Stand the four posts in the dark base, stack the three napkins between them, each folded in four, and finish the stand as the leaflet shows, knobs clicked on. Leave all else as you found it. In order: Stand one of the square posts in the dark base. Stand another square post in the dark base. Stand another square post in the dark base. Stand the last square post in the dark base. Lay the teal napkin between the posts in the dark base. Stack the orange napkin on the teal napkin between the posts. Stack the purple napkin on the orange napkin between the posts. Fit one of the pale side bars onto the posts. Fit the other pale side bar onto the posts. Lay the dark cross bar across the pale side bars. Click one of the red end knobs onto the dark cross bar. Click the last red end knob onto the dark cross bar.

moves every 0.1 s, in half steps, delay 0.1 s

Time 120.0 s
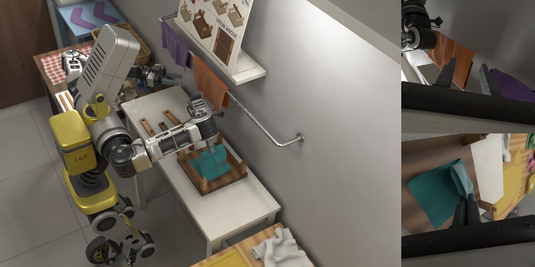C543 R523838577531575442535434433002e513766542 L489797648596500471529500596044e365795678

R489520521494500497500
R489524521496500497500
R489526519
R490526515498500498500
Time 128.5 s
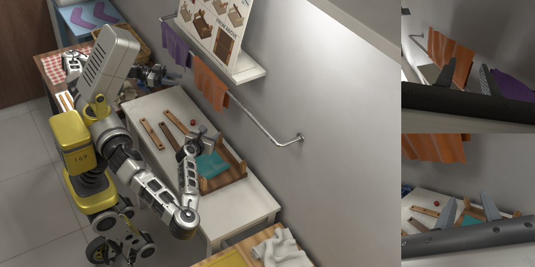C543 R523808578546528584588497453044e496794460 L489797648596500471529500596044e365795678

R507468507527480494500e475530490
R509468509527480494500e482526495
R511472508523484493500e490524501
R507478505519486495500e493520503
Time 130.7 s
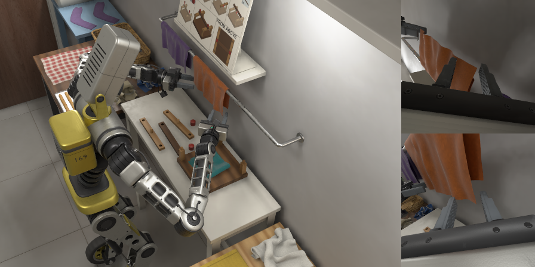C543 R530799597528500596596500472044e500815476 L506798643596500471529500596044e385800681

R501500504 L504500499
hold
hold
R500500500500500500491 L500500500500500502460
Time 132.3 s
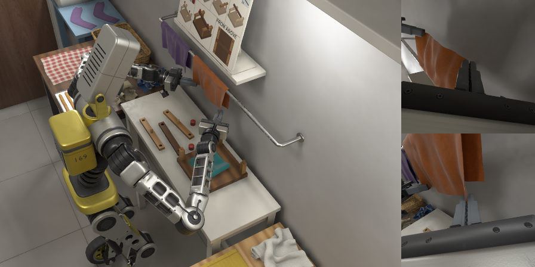C543 R531799599529500596596500471001e500816477 L507798642596501471529500596002e386799681

hold
hold
R493496495497500506500 L492496497497500504500
R485492492494500511500 L485494492495500509500
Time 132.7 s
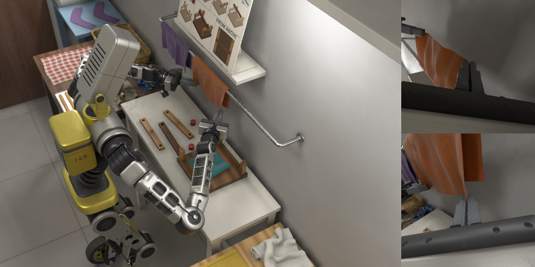C543 R531799599529500596596501471001e500816477 L507798642596501471529501596002e386799681

R478486487492500515500 L478488487492500515500
R474484484489500521500 L472486486489500521500
R468480481486500524500 L468482483486500524500
R464476481484500526500 L464478483484500526500
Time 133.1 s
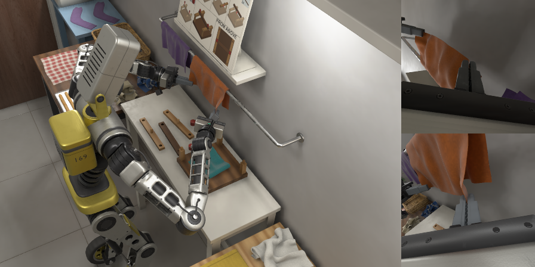C543 R526796596528511595595511471001e501812475 L502795640595511471528511596002e384790683

R466474481484500528500 L464476483484500528500
R466470481484500528500 L466474483484500528500
R466468481484500528500e518460499 L466472481486502526500
R468468481486498526500e516460500 L466470481486502526500
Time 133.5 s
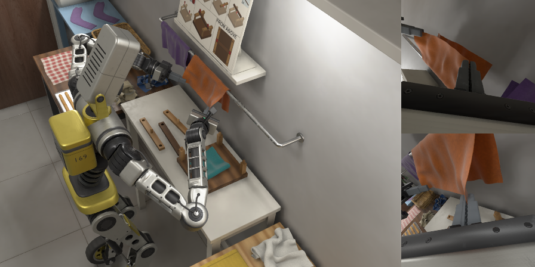C543 R518790591524527593591527468001e504805474 L494790636591527469523527593002e379777683

R468466483486498524500 L468466481486500524500
R470462484487500522500 L470462482487500522500
R470458484489500523500 L470458484487500522500
R472458484489500523500 L470456486487502522500
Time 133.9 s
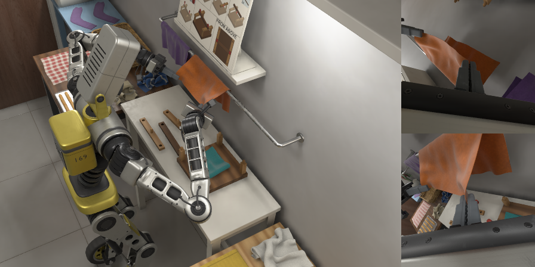C543 R511782587518540590585540465001e508797475 L487782633585539466518539590002e376773683

R472456484487500522500 L470456484487502522500
R472454484487500522500 L472456484487500522500
R474454486489500523500 L474454484487500522500
R476454486489500521500 L474452486487500522500
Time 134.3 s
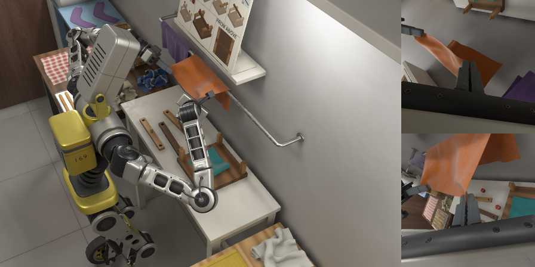C543 R505772584510551586577550461001e512790481 L481773629578550462510550586002e377769682

R476452484489500519500 L476450486489500519500
R474448484492500515500 L476448486492500515500e513470496
R476442484494500513500 L476442484494500513500e511464494
R476438484494500511500 L476438484494500511500
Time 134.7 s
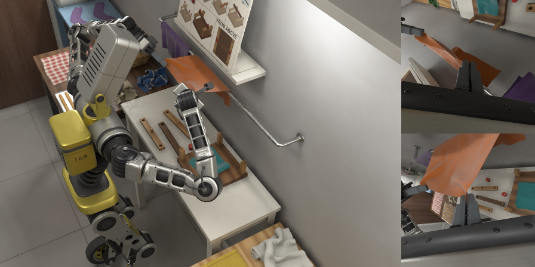C543 R500761580503557582570557457001e515781486 L475761626570557458503557582002e380763682

R478440485494500511500 L478440485494500511500
R482444485494500511500 L480444487492500511500
R486458488494500511500 L486458488493500509500
R492472489495500509500 L491472491495500509500
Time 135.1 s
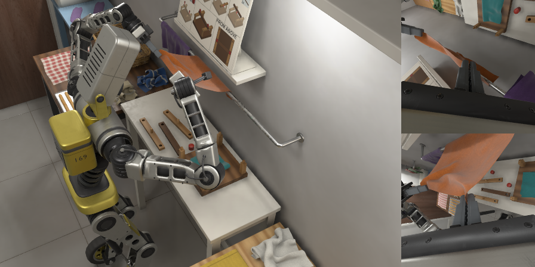C543 R495749577498561579565561455001e517772492 L470749623566561455498561579002e383756680

R504490486 L501490490
R515504482500500502500 L512502486
R524514473 L524514475
R533520466 L533522468
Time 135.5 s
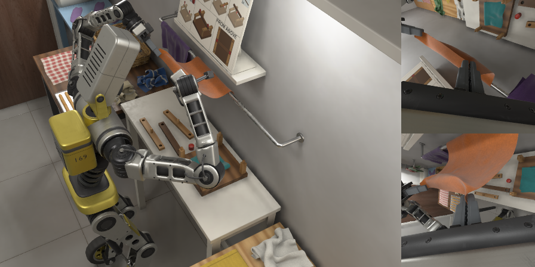C543 R496747574496562578563562454001e517770492 L471747620563562454496562578002e386753680

R540526461 L540528463
R544530460 L542530462
R544532460 L542532460e535484493
R542534460 L542532464e536484491
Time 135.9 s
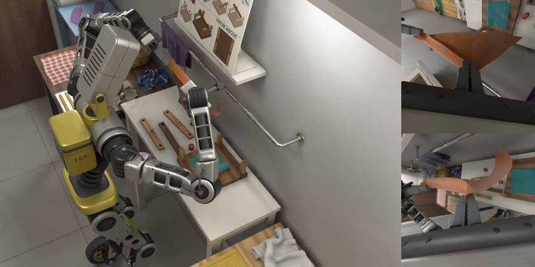C543 R505753565496562578563563454001e514777482 L480753612563562454496562578002e394751679

R539534465 L539532467e535488493
R539534471 L537534471e533492493
R538534473500500498500 L538536475
R540538471 L538536475500500498500
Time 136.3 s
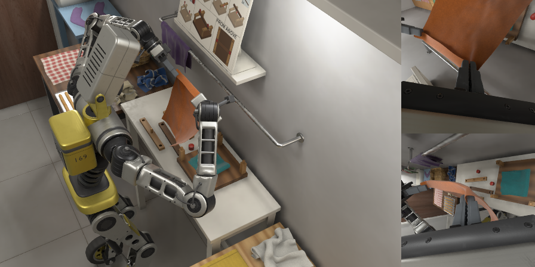C543 R514760558496562578563562454001e508783472 L488761605563562454496562578002e402748677

R540540473 L540538475
R538542477500502498500 L538542477500500498500
R535542481 L533542483500500498500
R529542484500500498500 L526540486501500496500
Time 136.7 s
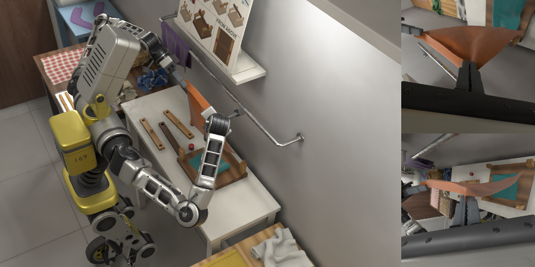C543 R522769552497562578564562454001e502786465 L497769600564562454497562578002e410748675

R520540489 L519540493
R513538494500500498500 L512540498e508502499
R508538499 L506540501e504504501
R504538501 L502538502
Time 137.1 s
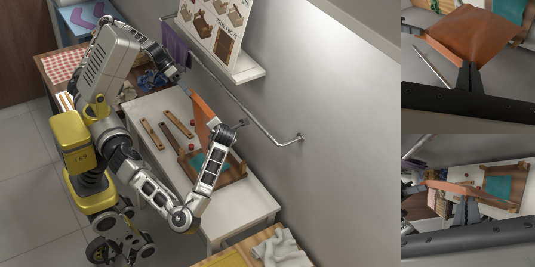C543 R526778550497562579565561454001e497787459 L501778598565561454498562579002e414749674

R504538501 L501538504502498500500
R504536501 L502534502
R502536500 L502536502
R502534498 L502536502
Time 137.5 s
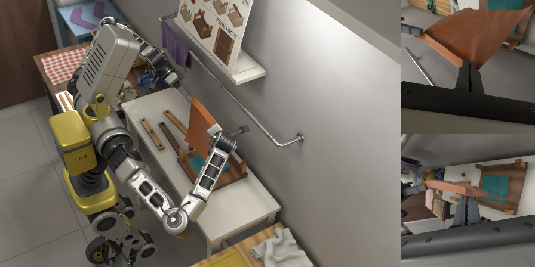C543 R527786551497561579565561455001e492786455 L501786598565561455498561579002e415751675

R502532500 L500532502
R502528500 L500528502
R500522498 L500522502
R500516498 L500516502
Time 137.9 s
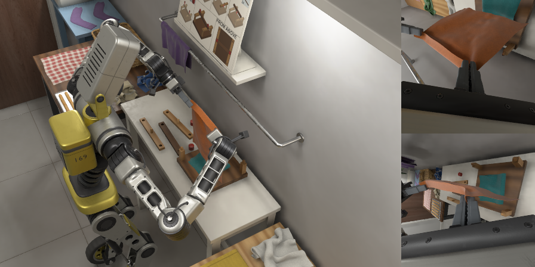C543 R527793551497562579565561454001e489783452 L501793598565561455498561579002e416754676

L500508502
hold
L500500502500500500500
hold
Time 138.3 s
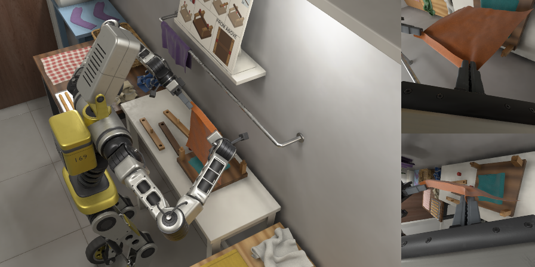C543 R527795551497562579565561454001e488782452 L501795599565561455498561579002e417755676

hold
hold
hold
hold
